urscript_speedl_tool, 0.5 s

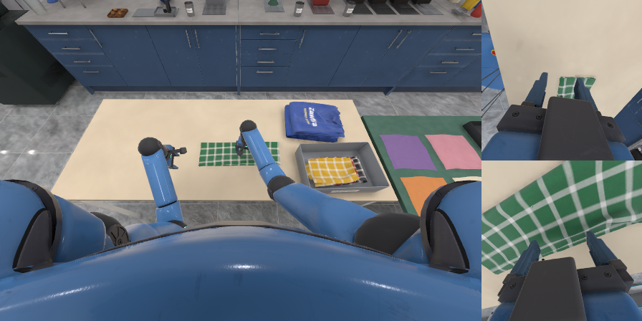R 33 801 477, 0 100 2, 97 1 -23, 94. L -328 712 373, 1 97 25, 1 -25 97, 55. Base. Head 0 62. Camera 863, 0 88 47, 100 0 0

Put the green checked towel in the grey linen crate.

speedl(in_tool([0.022, -0.077, 0.023, -0.01, -0.03, -0.46]), a=5) # right
rq_move(0) # right
speedl(in_tool([0.033, 0.003, -0.023, -0.05, 0.01, 0.00]), a=5) # left
rq_move(107) # left
set_base([0.000, 0.000, 0.000])
set_head([0.00, 0.00])
